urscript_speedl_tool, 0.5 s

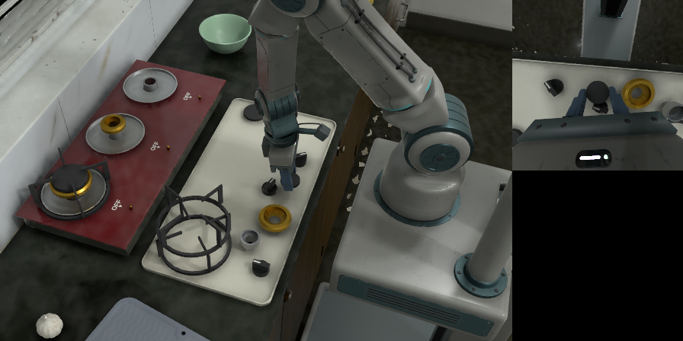R 86 1012 901, 17 99 -3, -17 0 -99, 42. Camera 1067, 1 74 67, 100 -1 0

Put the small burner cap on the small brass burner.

speedl(in_tool([-0.206, -0.027, -0.114, 0.08, 0.01, -0.48]), a=5)
rq_move(180)
